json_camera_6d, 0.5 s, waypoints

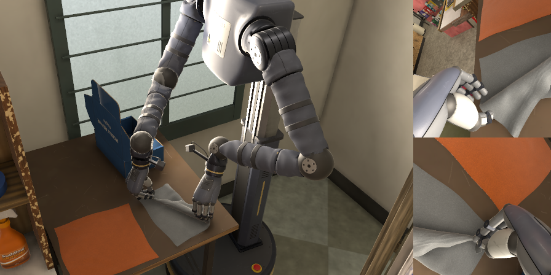R -194 200 1455, 36 52 77, -65 73 -19, 0, tips 13 47 123, 22 48 125, 3 50 126, -13 47 122, -28 49 109. L -10 235 1380, 6 72 69, 48 -63 61, 30, tips 15 -24 125, 21 -69 126, 4 -69 125, -13 -69 122, -27 -72 109. Base. Camera 1086, 7 -79 -61
{"right": {"position": [-0.194, 0.200, 1.455], "rotation": [0.667, 0.434, -0.605, -0.651, 0.735, -0.191], "gripper": 0.000, "thumb": [0.013, 0.047, 0.123], "index": [0.022, 0.048, 0.125], "middle": [0.003, 0.050, 0.126], "ring": [-0.013, 0.047, 0.122], "little": [-0.028, 0.049, 0.109]}, "left": {"position": [-0.010, 0.235, 1.380], "rotation": [-0.873, -0.297, 0.386, 0.483, -0.626, 0.612], "gripper": 0.030, "thumb": [0.015, -0.024, 0.125], "index": [0.021, -0.069, 0.126], "middle": [0.004, -0.069, 0.125], "ring": [-0.013, -0.069, 0.122], "little": [-0.027, -0.072, 0.109]}, "base": [0.000, 0.000, 0.000]}

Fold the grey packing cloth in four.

{"right": {"position": [-0.194, 0.200, 1.456], "rotation": [0.667, 0.434, -0.605, -0.651, 0.735, -0.191], "gripper": 0.000, "thumb": [0.019, 0.070, 0.110], "index": [0.019, 0.032, 0.117], "middle": [0.005, 0.041, 0.121], "ring": [-0.013, 0.048, 0.122], "little": [-0.028, 0.049, 0.109]}, "left": {"position": [0.006, 0.207, 1.425], "rotation": [-0.972, -0.165, 0.169, 0.234, -0.576, 0.784], "gripper": 0.030, "thumb": [0.015, -0.025, 0.125], "index": [0.021, -0.069, 0.126], "middle": [0.004, -0.069, 0.125], "ring": [-0.013, -0.069, 0.122], "little": [-0.027, -0.072, 0.109]}, "base": [0.000, 0.000, 0.000]}
